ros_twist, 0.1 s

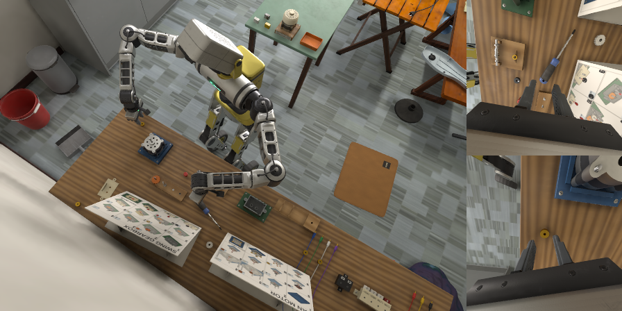R 425 -265 66, 0 0 -100, 82 58 0, 35. L 464 295 163, 0 0 -100, 97 25 0, 33. Base. Camera 600 582 1394, -27 -25 -93, -72 69 3

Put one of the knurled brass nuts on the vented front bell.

right_twist: {linear: {x: -0.003, y: -0.002, z: -0.011}, angular: {x: 0.00, y: 0.00, z: 0.00}}
right_gripper: {position: 0.035}
left_twist: {linear: {x: 0.000, y: 0.000, z: 0.000}, angular: {x: 0.00, y: 0.00, z: 0.00}}
left_gripper: {position: 0.033}
cmd_vel: {linear: {x: 0.000, y: 0.000}, angular: {z: 0.00}}
